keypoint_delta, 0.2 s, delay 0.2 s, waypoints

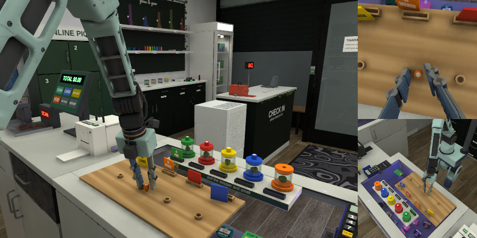R -106 376 686, 9 96 27, 94 1 -33, 33. Base. Camera 420, 0 25 97, 100 1 0

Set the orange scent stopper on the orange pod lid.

R498500501526500490480500506 B500500500
